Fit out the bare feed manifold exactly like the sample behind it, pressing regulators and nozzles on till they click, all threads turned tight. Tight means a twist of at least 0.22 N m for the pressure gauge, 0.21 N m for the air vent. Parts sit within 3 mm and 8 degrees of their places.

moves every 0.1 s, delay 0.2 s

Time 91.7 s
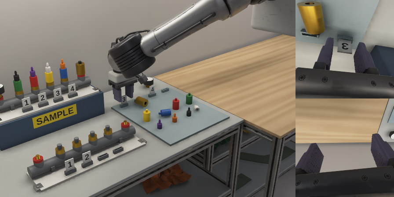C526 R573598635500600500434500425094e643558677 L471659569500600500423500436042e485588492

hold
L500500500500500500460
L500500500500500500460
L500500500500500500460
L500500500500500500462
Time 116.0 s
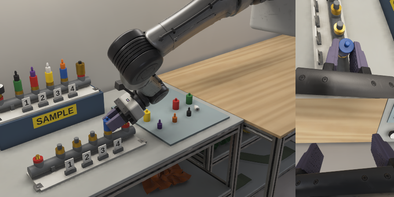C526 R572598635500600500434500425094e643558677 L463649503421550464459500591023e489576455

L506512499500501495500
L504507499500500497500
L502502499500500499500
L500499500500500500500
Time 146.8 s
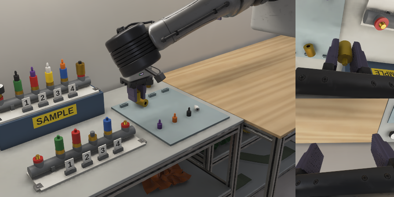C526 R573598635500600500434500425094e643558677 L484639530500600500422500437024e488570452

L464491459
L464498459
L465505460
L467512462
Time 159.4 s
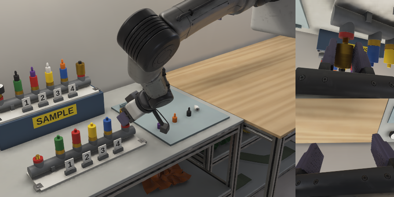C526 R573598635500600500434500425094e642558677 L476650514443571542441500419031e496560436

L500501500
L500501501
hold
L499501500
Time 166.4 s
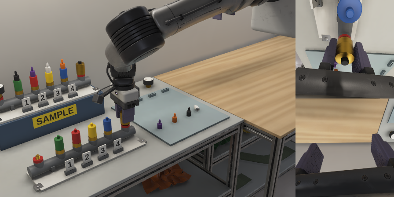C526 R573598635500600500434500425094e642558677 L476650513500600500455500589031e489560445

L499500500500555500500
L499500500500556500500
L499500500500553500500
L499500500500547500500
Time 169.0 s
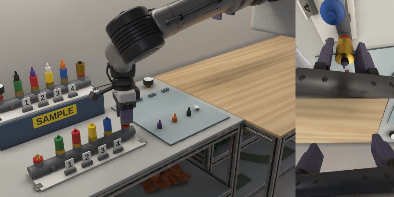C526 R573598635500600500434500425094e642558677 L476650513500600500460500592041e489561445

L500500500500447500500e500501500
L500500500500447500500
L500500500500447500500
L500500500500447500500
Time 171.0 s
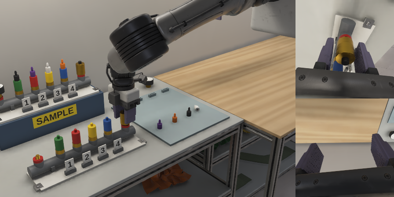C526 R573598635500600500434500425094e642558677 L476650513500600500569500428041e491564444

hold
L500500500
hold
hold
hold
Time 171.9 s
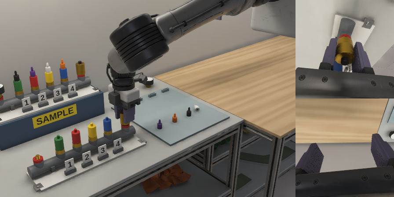C526 R573598635500600500434500425094e642558677 L476650513500600500569500427031e491564444

L500500500500551500500
L500500500500553500500
L500500500500553500500
L500500500500553500500e497495502
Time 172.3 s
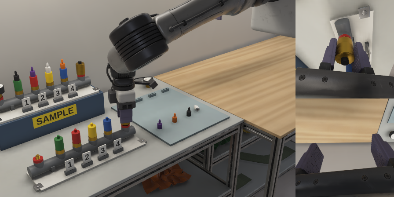C526 R573598635500600500434500425094e642558677 L476650513500600500517500402031e491564444

L500500500500554500500
L500500500500554500500
L500500500500553500500
L500500500500553500500
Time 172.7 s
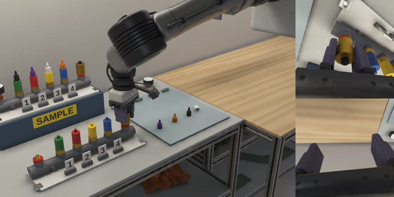C526 R573598635500600500434500425094e642558677 L476650513500600500443500418031e490562444

L500500499500553500500
L500500499500554500500
L500500499500554500500
L499500499500553500500
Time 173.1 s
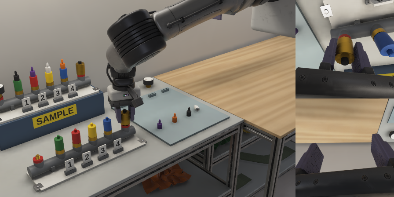C526 R573598635500600500434500425094e642558677 L476650514500600500402500480031e490562445

L499500499500553500500
L499500499500554500500
L499500499500554500500e498496501
L499500499500553500500
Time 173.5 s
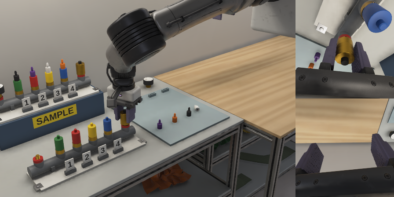C526 R573598635500600500434500425094e642558677 L476650514500600500416500555031e490561445

L499500500500553500500
L499500500500553500500
L499500500500553500500
L499500500500554500500
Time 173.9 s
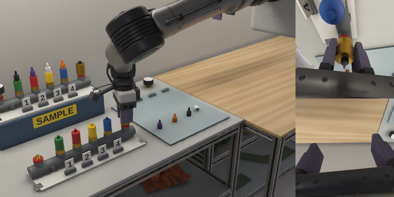C526 R573598635500600500434500425094e642558677 L476650513500600500479500598031e489560445

L499500500500553500500
L499500500500548501500
L499500500500540501500
L499500500500525500500e498497502
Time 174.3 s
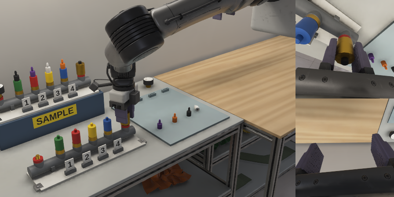C526 R573598635500600500434500425094e642558677 L476650513500600500553500585031e489560446

L499500500500511500500
hold
hold
L499500500500500501511
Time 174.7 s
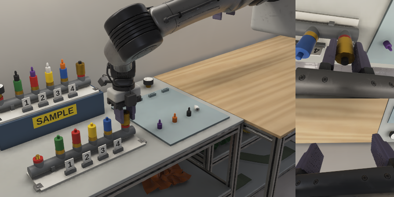C526 R573598635500600500434500425094e642558677 L476650513500600500581500558031e488559446

hold
hold
hold
hold
hold
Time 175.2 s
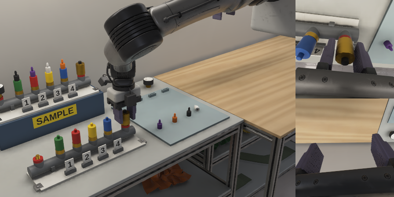C526 R573598635500600500434500425094e642558677 L476650513500600500582500558041e488559446

L501500500500498500500
L500500500500485500500
L500500500500468500500
L500500500500455500500
L500500501500450500500
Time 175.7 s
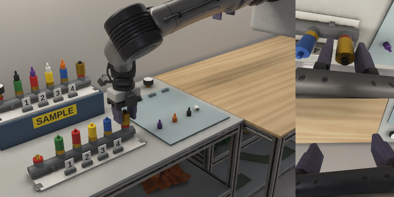C526 R573598635500600500434500425094e642558677 L476650513500600500577501564042e488559446

L500500500500448500500
L500500500500447500500
L500500500500447500500
L500500500501447500500
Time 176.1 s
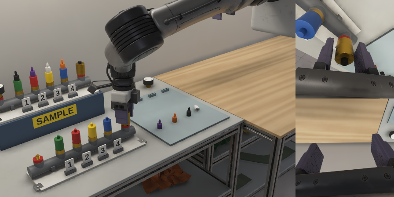C526 R573598635500600500434500425094e642558677 L476650514500600500518500598042e489560446

L500500500501447500500e500499500
L500500500500447500500
L500500500500447500500
L500500500500448500500
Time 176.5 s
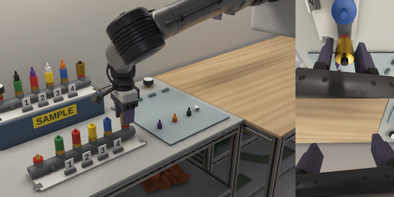C526 R573598635500600500434500425094e642558677 L476650513500600500444500583042e489561445

L500500499500448499500
L500500500500447500500
L500500500500447500500
L501500501500447500500
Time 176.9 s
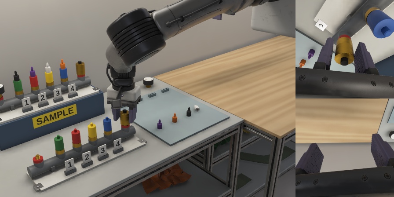C526 R573598635500600500434500425094e642558677 L476650513500600500402500522042e490561445

L500500500500447500500
L500500500500447500500
L500500500500447500500e500499499
L500500500500448500500
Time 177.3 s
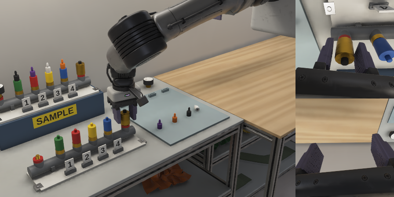C526 R573598635500600500434500425094e642558677 L476650513500600500415500447042e490563444

L499500500500448500500
L500501500500447500500
L500500500501447500500
L500500500500448500500
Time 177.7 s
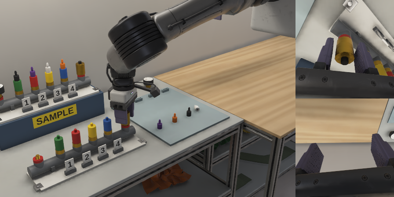C526 R573598635500600500434500425094e642558677 L476650513500600500475500403042e491563444

L500500500500453500500
L500500500500460500500
L500500500500475500500
L500500500500490500500
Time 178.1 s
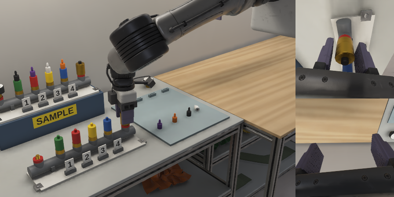C526 R573598635500600500434500425094e642558677 L476650513500600500540500408042e491564444

L500500500
hold
L500500500500500500460
L500500500500500500460
L500500500500500500460
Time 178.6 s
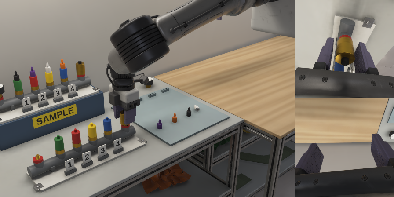C526 R573598635500600500434500425094e642558677 L476650513500600500565500424042e492565443

hold
L500500500500500500465
hold
L500500500500501500500
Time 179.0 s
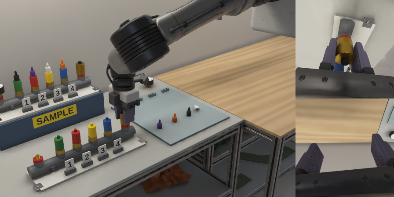C526 R573598635500600500434500425094e642558677 L476650513500600500565500424031e492565443

L500500500500515500500e498496501
L500500500500533500500
L500500500500545500500
L500500500500550500500
L500500500500552500500
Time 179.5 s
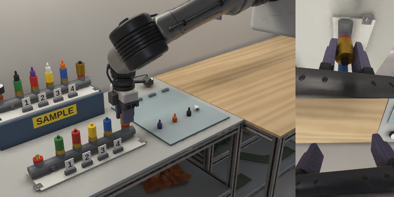C526 R573598635500600500434500425094e642558677 L476650513500600500547500412030e491564444

L500500500500553500500
L500500500500552500500
L500500500500553500500
L500500500500553500500
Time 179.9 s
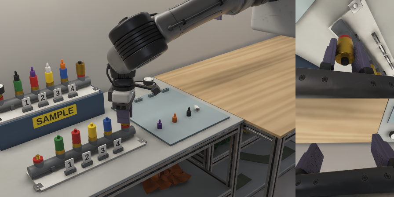C526 R573598635500600500434500425094e642558677 L476650513500600500475500403030e491563444

L500500500500553500500
L500500500500552500500e497495502
L500500500500552500500
L500500500500553500500
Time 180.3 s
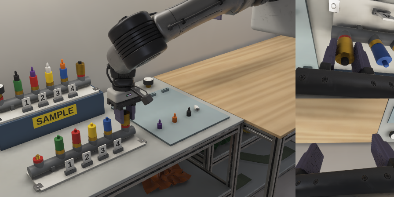C526 R573598635500600500434500425094e642558677 L476650514500600500415500448030e490563444

L499500499500553500500
L499500499500553500500
L499500499500553500500
L499500500500553500500
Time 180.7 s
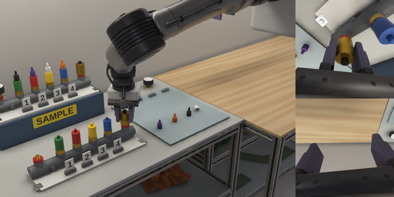C526 R573598635500600500434500425094e642558677 L476650514500600500402500522030e489561445

L499500500500552500500
L499500500500552500500
L499500500500553500500
L499500500500553500500
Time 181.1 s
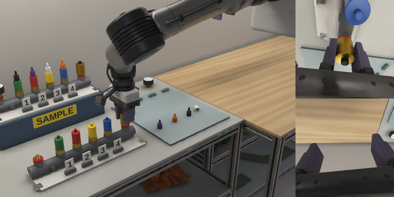C526 R573598635500600500434500425094e642558677 L476650513500600500437500578030e489561445

L499500500500553500500
L499500500500553500500e497495502
L499500500500552500500
L499500500500547500500
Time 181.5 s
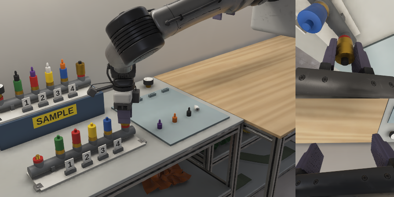C526 R573598635500600500434500425094e642558677 L476651513500600500517500598030e489561446

L499500500500540500500
L499500500500525500500
L499500500500510500500
hold
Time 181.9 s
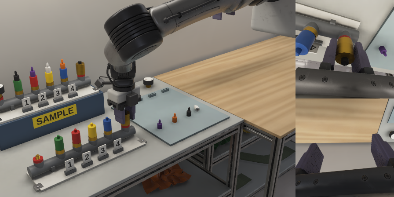C526 R573598635500600500434500425094e642558677 L476651513500600500575500566030e488559446

L499500500500500500500
L499500500500500500511
hold
hold
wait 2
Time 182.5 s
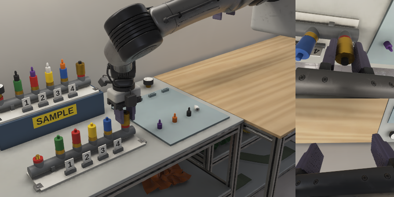C526 R573598635500600500434500425094e642558677 L476651513500600500581500558030e488559446

hold
L501500500500499500500
L501500500500484500500
L500500500500465500500
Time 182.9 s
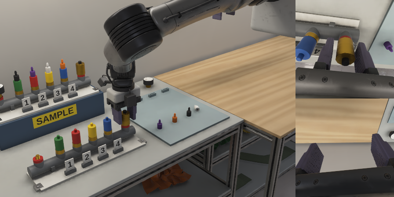C526 R573598635500600500434500425094e642558677 L476651513500600500581500559041e488559446

L500500500500452500500
L500500500500447500500
L500500500500445500500
L500500500500444500500
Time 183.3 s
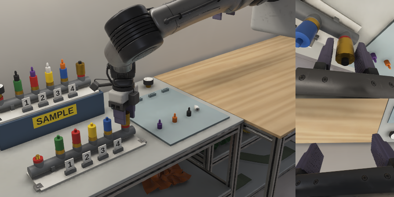C526 R573598635500600500434500425094e642558677 L476651513500600500541500591041e488560446

L500500500500444500500
L500500500500444500500
L500500501500444500500e499499501
L500500500500445500500
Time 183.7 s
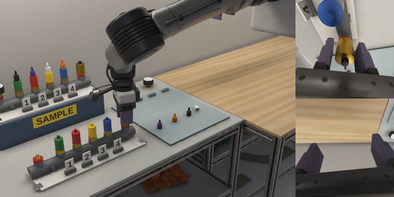C526 R573598635500600500434500425094e642558677 L476651513500600500462500593041e489561445

L500500500500444500500
L500500499500444500500
L500500500500444500500
L500500500500444500500
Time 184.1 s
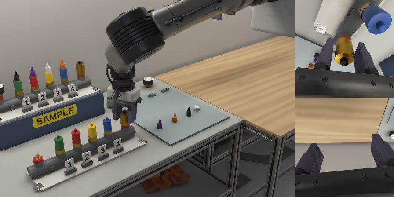C526 R573598635500600500434500425094e642558677 L476651513500600500411500546041e489561445

L500500500500444500500
L500500500500444500500
L500500501500444500500
L500500500500444500500
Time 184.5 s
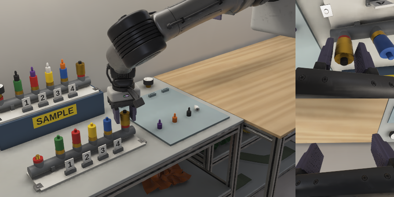C526 R573598635500600500434500425094e642558677 L476650513500600500410500457041e490562445

L500500500500444500500
L500500500501445500500e500499500
L500500500501445500500
L499500500500445500500
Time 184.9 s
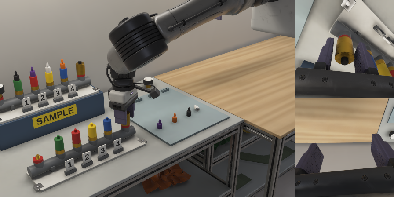C526 R573598635500600500434500425094e642558677 L476651513500600500469500405041e491564444

L500500500500450500500
L501500500500457500500
L500500499500473500500
L500500500500489500500
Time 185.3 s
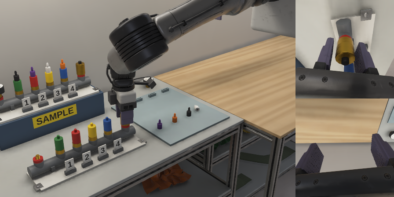C526 R573598635500600500434500425094e642558677 L476650514500600500542500409041e491564444

hold
hold
L500500500500500500460
hold
hold
